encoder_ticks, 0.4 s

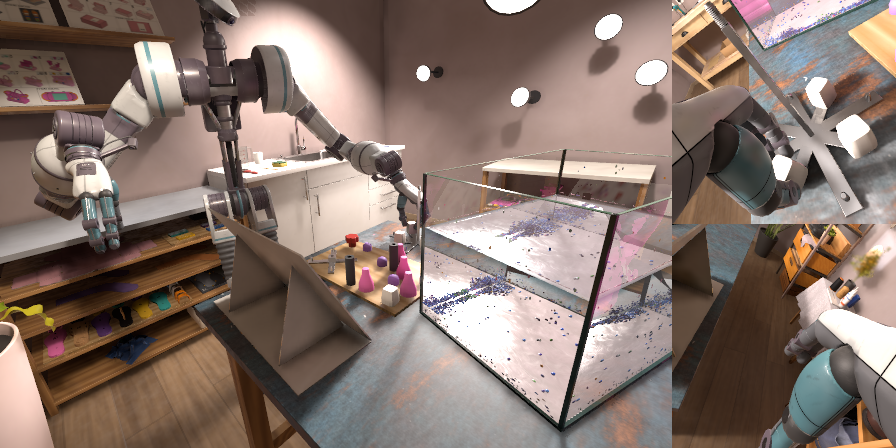R joints -3 44 14 140 38 -87 25, 447 -362 252, 0 0 -100, 100 0 0, 119, tips 21 -14 152, 30 130 154, 6 130 155. L joints -24 44 19 118 27 -57 35, 409 552 49, 0 -1 -100, -92 -38 1, 29, tips 21 -30 153, 31 -80 155, 6 -79 155. Torso joints 554. Camera 1262 -199 470, -84 42 -34, 47 88 -7
2019,2552,2203,3643,2482,1059,2337,119,21,-14,152,30,130,154,6,130,155,1772,2546,2269,3387,2353,1404,2448,29,21,-30,153,31,-80,155,6,-79,155,554

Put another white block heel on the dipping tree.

2021,2552,2200,3642,2481,1058,2338,119,21,-14,152,30,130,154,6,130,155,1779,2539,2255,3370,2343,1419,2444,13,26,-68,139,30,-56,146,7,-66,149,554
